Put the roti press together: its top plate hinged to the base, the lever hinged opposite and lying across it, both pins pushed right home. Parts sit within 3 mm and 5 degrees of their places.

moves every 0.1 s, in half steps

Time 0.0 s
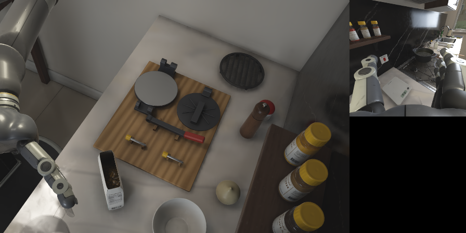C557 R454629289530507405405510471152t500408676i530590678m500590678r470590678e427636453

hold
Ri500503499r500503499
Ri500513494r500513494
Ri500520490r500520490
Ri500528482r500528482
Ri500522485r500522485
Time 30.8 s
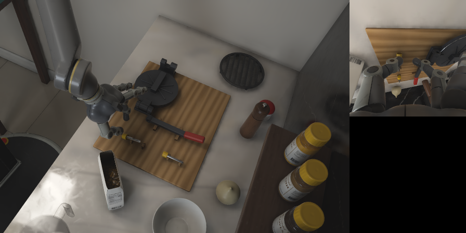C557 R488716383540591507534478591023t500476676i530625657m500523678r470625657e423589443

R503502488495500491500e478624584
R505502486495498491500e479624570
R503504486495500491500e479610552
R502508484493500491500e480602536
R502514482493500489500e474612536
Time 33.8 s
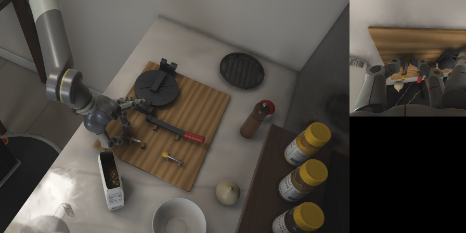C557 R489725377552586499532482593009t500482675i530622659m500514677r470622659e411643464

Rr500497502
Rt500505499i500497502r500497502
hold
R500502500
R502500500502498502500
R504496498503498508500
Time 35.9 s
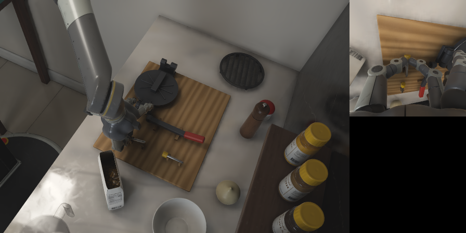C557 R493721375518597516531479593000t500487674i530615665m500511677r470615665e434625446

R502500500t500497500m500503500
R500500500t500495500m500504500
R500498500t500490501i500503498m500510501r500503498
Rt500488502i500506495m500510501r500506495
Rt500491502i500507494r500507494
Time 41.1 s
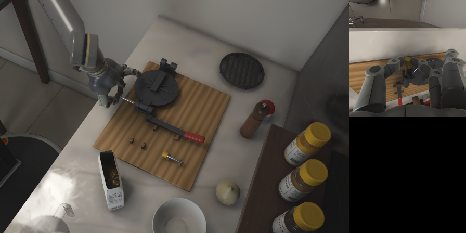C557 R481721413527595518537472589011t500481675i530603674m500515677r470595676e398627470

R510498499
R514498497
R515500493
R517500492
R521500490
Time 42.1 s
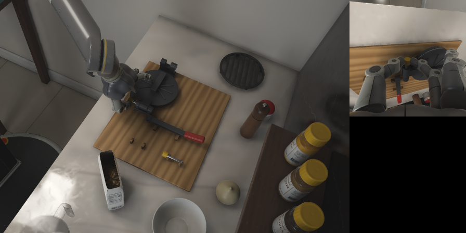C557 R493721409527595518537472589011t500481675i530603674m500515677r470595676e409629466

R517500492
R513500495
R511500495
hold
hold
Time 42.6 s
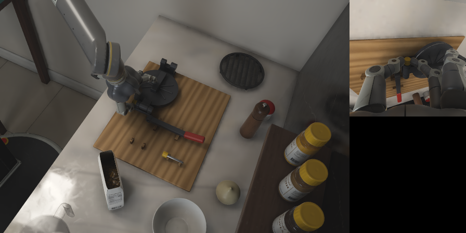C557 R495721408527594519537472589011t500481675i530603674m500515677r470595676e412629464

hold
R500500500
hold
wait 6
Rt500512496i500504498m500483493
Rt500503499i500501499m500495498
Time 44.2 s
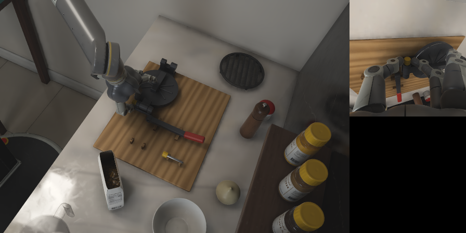C557 R495721408527594518537472589018t500477676i530604673m500519678r470595676e411629464

Rt500496500i500515489r500517491
Rt500498500i500514489r500516490
Ri500510492r500515489
Ri500508493m500502501r500513490
Ri500506495r500509493
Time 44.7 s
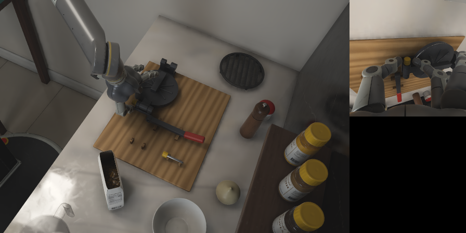C557 R495721408527594518537472589026t500473676i530620661m500523678r470616663e411629464

Rm500503501r500506496
hold
hold
R502490498
R504478496498500500500t500499500m500504501
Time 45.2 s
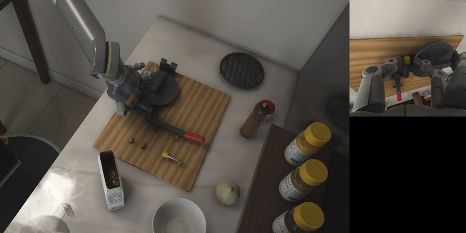C557 R496720408528594518537472589028t500473676i530624657m500525678r470625657e411628464

R505460490496502500500m500502500
R511450485494502499500m500500499
R537456471490502497500m500499500e513494491
R565474456486502495500m500499500e534516479
R581490450486502495500e547528472
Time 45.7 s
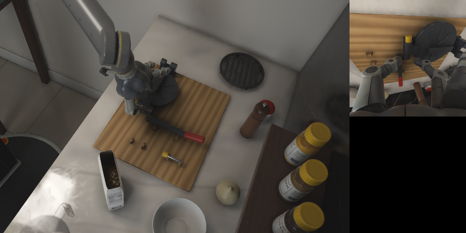C557 R506710400530595510538479590029t500473676i530624657m500525678r470625657e415625462

R585496448488502497500e556532463
R585500450488502495500e552534463
R583502452489502493500e548534462
R570512461488502495500e537534467
R551522469490502495500e524540476
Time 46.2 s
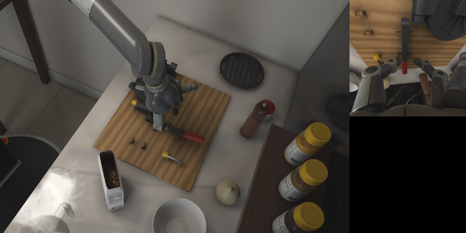C557 R528712387533595499539488591029t500473676i530624657m500525678r470625657e429634451

R530524483492500495500e509534489
R511522493494500495500
hold
R498504500
hold
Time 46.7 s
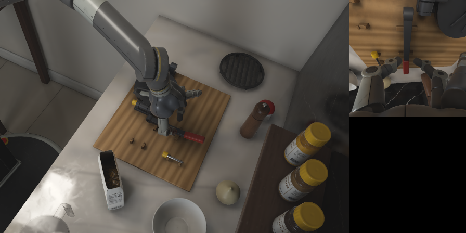C557 R530715386535594496539490591029t500473676i530624657m500525678r470625657e430639450

hold
R500506502
R500514502
R498522500
R498524500
R498524500
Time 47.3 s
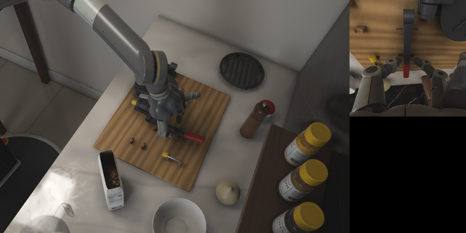C557 R530719386535594496539490591029t500473676i530624657m500525678r470625657e430641450

R500524500
R500520500
R500514500
R500508500
hold
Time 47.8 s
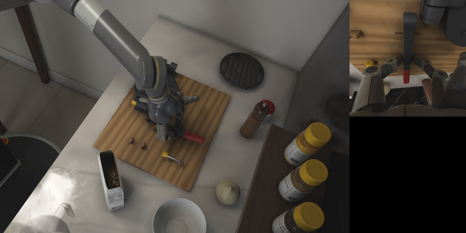C557 R530724386535594496539490591029t500473676i530624657m500525678r470625657e430644449

hold
Rt500504500m500495500
Rt500505500
Rt500505500m500495500
Rt500505500m500495500
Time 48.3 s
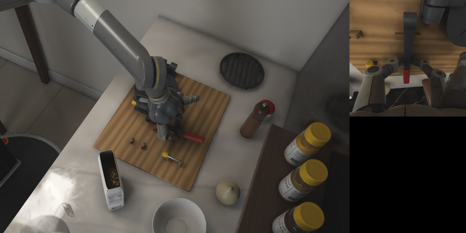C557 R530724386535594496539490591021t500476676i530624657m500521678r470625657e430644449

Rt500505500m500495500
Rt500499500m500495500
Rt500499500m500498500
Rt500510496i500497502m500486494r500497502
Rt500521492i500493506m500472486r500494505
Rt500527487i500493506m500462478r500493506
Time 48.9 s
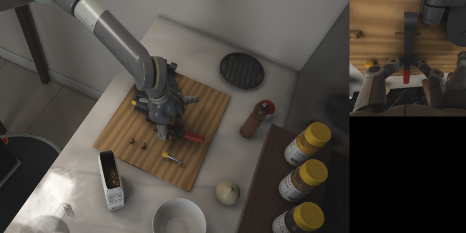C557 R530724386535594496539490591012t500480675i530620660m500515678r470621660e430644449

Rt500525488i500492506m500463479r500492506
Rt500525488i500492506r500492506
Ri500492506r500492506
Ri500492505r500492505
Ri500492505m500462479r500492505
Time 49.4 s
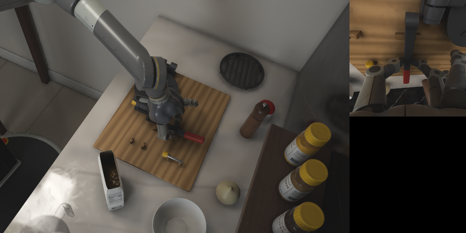C557 R530724386535594496539490591011t500481675i530608669m500515677r470609669e430644449

Ri500492505r500492505
Ri500492505r500492505
Ri500492504r500492504
R498496500
Re498504502
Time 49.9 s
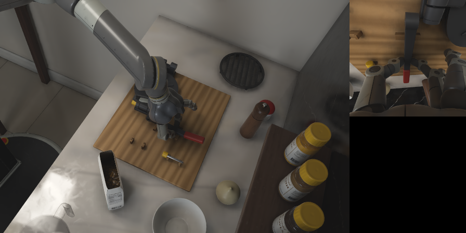C557 R530724386535594496539489591011t500481675i530597675m500515678r470598675e430644449

Ri500497501r500497501
hold
hold
R500488500
R500478500500502500500
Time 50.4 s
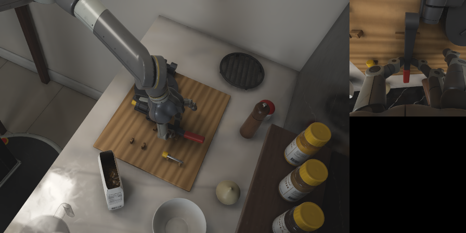C557 R530723386535594496539490591011t500481675i530595676m500515678r470595676e430644450

R500464500500510500500
R498452500500518500500
R498448502500526500500e489490511
R500450504500532500500
R499456506500534500500
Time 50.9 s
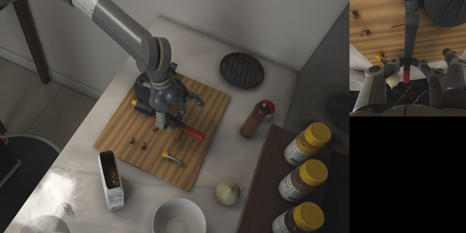C557 R530710386533594488559489580011t500481675i530595676m500515678r470595676e428640452

R497460510500536500500
R494466518498536500500
R492474525498534500500e483510514
R489482531500534500500e485514513
R486486537500534500500e481516514
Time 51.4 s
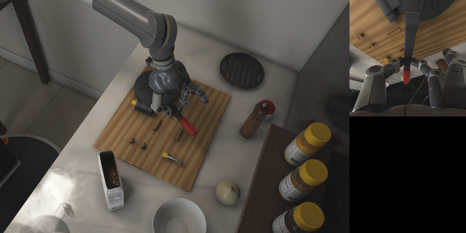C557 R528703392527594478582489556011t500481675i530595676m500515678r470595676e423641456

R486492541500534500500
R486496545500534500500
R483500547500536502500
R483498547500536502500
R483498547500534500500e489516505
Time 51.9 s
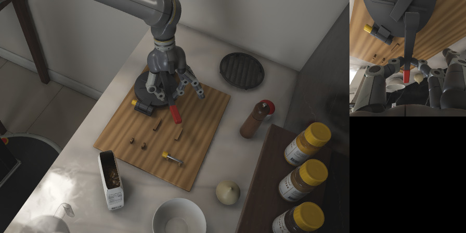C557 R523703405518594470596490525011t500481675i530595676m500515678r470595676e418644459

R483498547500534500500e492516503
R483498547500534500500
R483500547500534502500
R485498547502534502500
R486498545502534500500
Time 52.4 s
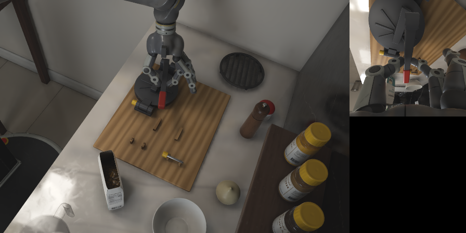C557 R519703418507594466599490492011t500481675i530595676m500515678r470595676e417646459

R484498545500534500500e504504496
R484500545500534500500
R486506541500532502500
R489512533502526502500
R494516520502516500500
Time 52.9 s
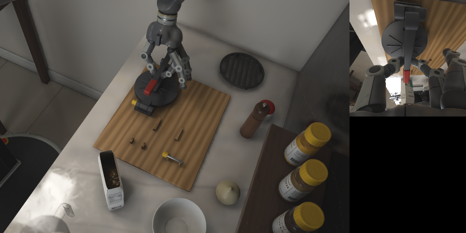C557 R515704428497594465593490466011t500481675i530595676m500515678r470595676e419647458

R497518508
R498510502
hold
R500498500
hold
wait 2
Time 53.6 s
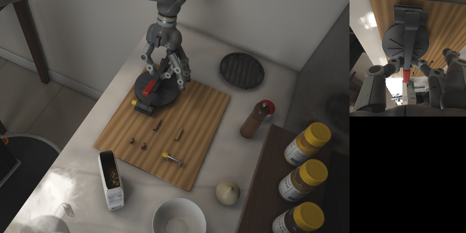C557 R515707429496594465592490463011t500481675i530595676m500515678r470595676e419648458

R498502498498500500500
R498506496496500500500
R498510496494500499500
R500510498494500499500
R500512500
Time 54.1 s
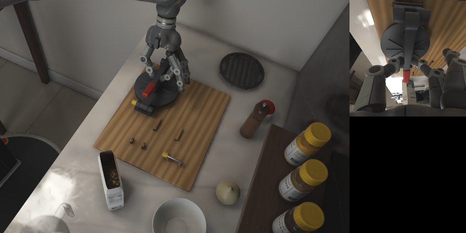C557 R515709428497592462592488464011t500481675i530595676m500515678r470595676e418650458

R500512498e500516496
R498516498
R498520498
R498520500
R500516500
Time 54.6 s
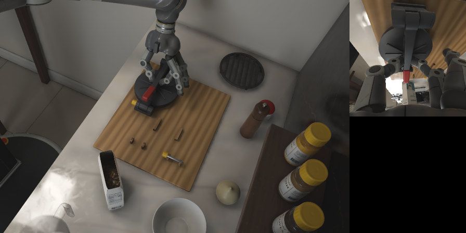C557 R515715428497592462592488464011t500481675i530595676m500515678r470595676e418654457

R500508500
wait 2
R500502500t500519492m500471485
Rt500506498m500489496
Rt500499500m500501500
Rt500498500m500502500
Rt500497500m500503500
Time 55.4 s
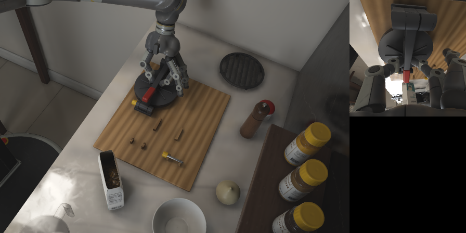C557 R515716428497592462592488464015t500479675i530595676m500518678r470595676e418655456

Rt500496500m500503500
Rt500494500i500514493m500506500r500514493
Rt500494500i500520489r500520489
Rt500498500i500522486r500522486
Ri500515489r500515489
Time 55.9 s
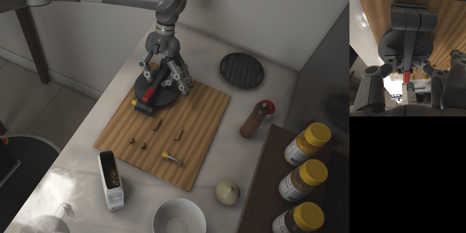C557 R515716428497592462592488464027t500473675i530610669m500523678r470610668e418655456

Ri500511491r500511492
hold
Ri500504496r500504497
Ri500502498
hold
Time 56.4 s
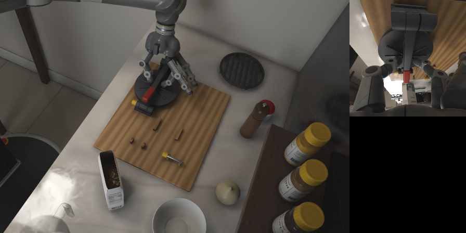C557 R515716428497592462592488464027t500473675i530624657m500524678r470624658e418655456

R498498500
R498488500i500501500
R500476498
R501460494500488500500
R501450490500476500500e482478518
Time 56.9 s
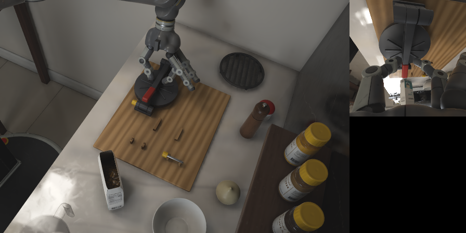C557 R515709428499592462595488470027t500473675i530625657m500524678r470625657e417652458

R500452480500468500500e476482520
R501462466500464500500e478484518
R505476450500464500500e485490513
R506488438500464500500e491496507
R507496430500464500500e496496504
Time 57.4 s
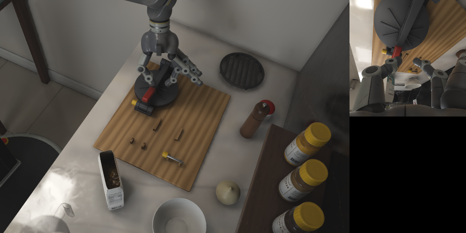C557 R516702415512593465599489503027t500474675i530625657m500524678r470625657e412648462

R507498428500464500500e500498500
R509498427500464500500
R509500427500464500500
R507500426500466500500
R507498426500466498500e519486490
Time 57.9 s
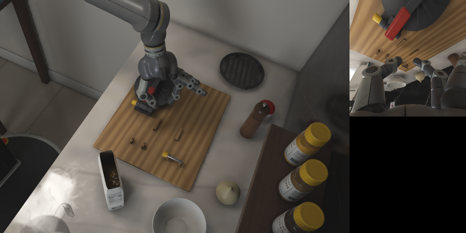C557 R519702395523593472592489537027t500474675i530625657m500524678r470625657e415644461

R507500426500464498500e523486486
R507500424500464500500e530482481
R509500427500464500500
R509500425500464500500
R507500428500464498500
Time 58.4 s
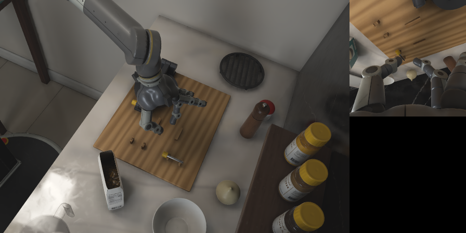C557 R522702375531593481574489566027t500474675i530625657m500524678r470625657e425637454

R507504432500464498500
R506516442500464500500e544484462
R504528454500464500500e536494463
R503542472500466500500
R501550486500468500500
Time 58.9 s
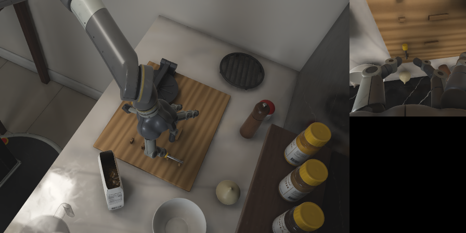C557 R523710363535593494547488587027t500474675i530625657m500524678r470625657e436633444

R501542494500476500500e514512483
R498528498500486500500e507516491
R500512500500494498500e502510496
Re500502500
R498502500500500500500
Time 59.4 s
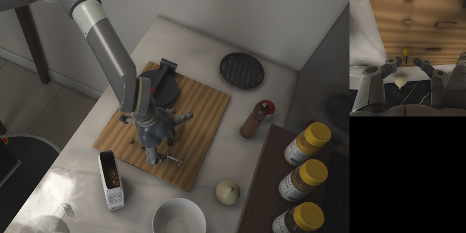C557 R523715363536593497538488591027t500474675i530625657m500524678r470625657e438635441

hold
hold
R500504502500502500500
R498512502500504500500
R498520502
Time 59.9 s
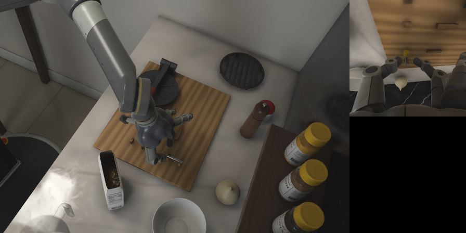C557 R523717363536593496540488591027t500474675i530625657m500524678r470625657e438636442

R498522502500502500500
R498524500
R500522500
R500518500
R500514500
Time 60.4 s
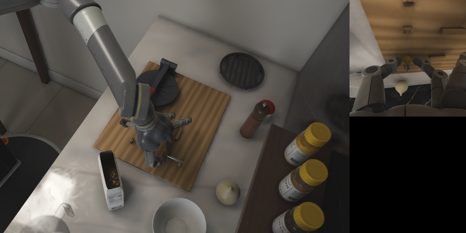C557 R523723363536593496541488591027t500474675i530625657m500524678r470625657e438639442

R498508500
hold
R500500500
Rt500503500m500496500
Rt500504500m500495500
Rm500495500
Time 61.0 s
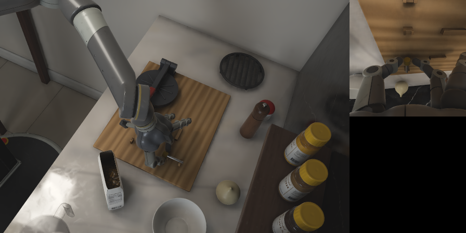C557 R523724363536593496541488591023t500475675i530625657m500522678r470625657e438640442

Rt500504501m500495500
Rt500504501m500495500
Rt500504500m500495500
Rt500501500m500499500
Rt500506497i500498501m500491496r500499501
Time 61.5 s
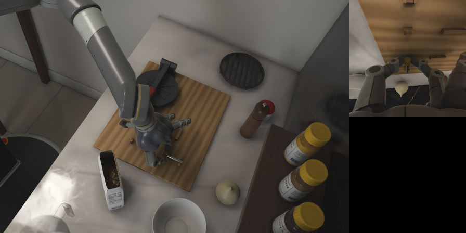C557 R523724363536593496541488591015t500479676i530625657m500517679r470625657e438640442

Rt500512495i500495504m500481491r500495504
Rt500517493i500493506m500474488r500492506
Ri500492506r500493506
Ri500492506r500492506
Ri500492506m500476489r500492506
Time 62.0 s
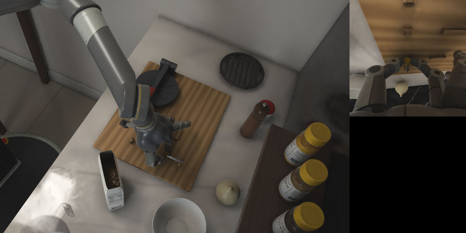C557 R523724363536593496541488591011t500480675i530614665m500515677r470615665e438640442

Ri500492505r500492506
Ri500492505r500492505
Ri500492505r500492505
Ri500492505r500495503e502480500
Ri500492505r500495503e511452491
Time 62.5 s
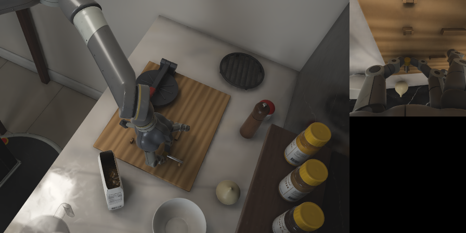C557 R523724363536593496541488591011t500480675i530604672m500515677r470605672e438638441

hold
hold
Re514420477
Re519394466
Re511424473
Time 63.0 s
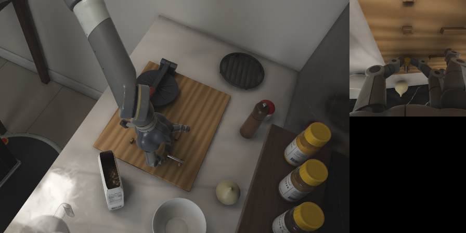C557 R523724363536593497540488591011t500481675i530598675m500515677r470601674e441621437

Re509444473
Re507440471
Re507446469
Re507450465
Re505450464
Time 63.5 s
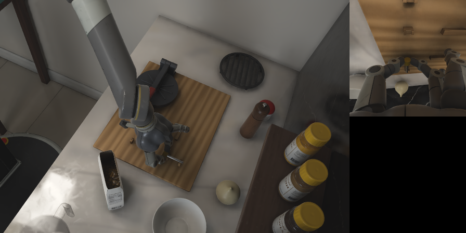C557 R523724363536593496541488591011t500481675i530598675m500515677r470601674e443606428

Re506454462
Re504456460
Re504458458
Re502460458
Re502464458
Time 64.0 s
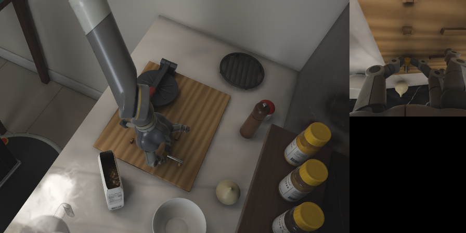C557 R523724363536593496540488591011t500481675i530598675m500515677r470601674e444594417

Re502468456
Re502468456
Re500470456
Re500474456
Re500478458
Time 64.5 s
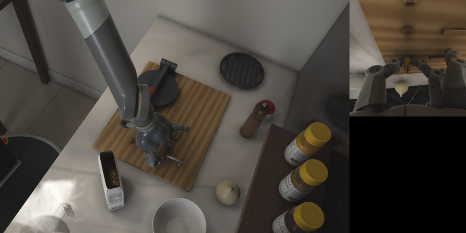C557 R523724363536593496541488591011t500481675i530598675m500515677r470601674e445586405

Re500478458
Re500482458
Re498484460
Re497486464
Re497488466
